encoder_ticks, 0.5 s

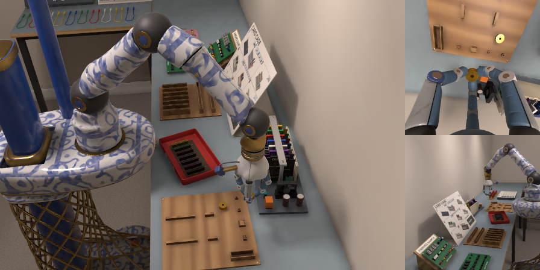R joints 29 40 -3 92 2 49 -102, 497 -261 129, 0 0 -100, 34 94 0, 19, tips 0 -19 146, 16 9 146, -14 9 145. Torso joints 576. Base. Camera 320 -1063 1003, 5 78 -63, 100 -9 -3
2376,2499,2017,3092,2071,2603,887,19,0,-19,146,16,9,146,-14,9,145,576,0,0,2048

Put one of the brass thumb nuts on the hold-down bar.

2243,2534,2028,2933,2067,2724,963,4,0,-8,141,3,0,138,-2,1,139,576,0,0,2048
